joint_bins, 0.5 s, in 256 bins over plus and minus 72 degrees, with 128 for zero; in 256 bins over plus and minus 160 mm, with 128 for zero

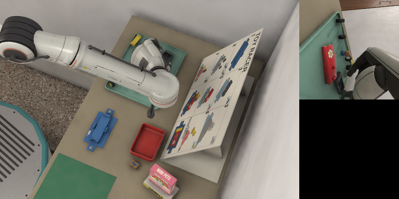R joints 57 67 51 -91 -106 29, 628 -465 44, 76 4 -65, -6 100 0, 27, tips 21 33 176, 22 100 178, 9 62 105, -14 57 94, -30 56 85. Torso joints 460. Camera -96 -945 1328, 40 28 -88, 64 -77 5

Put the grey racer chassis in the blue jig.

128 130 128 128 130 125 51 128 128 128 128 128 128 128 128 128 128 128 128 128 128 128 128
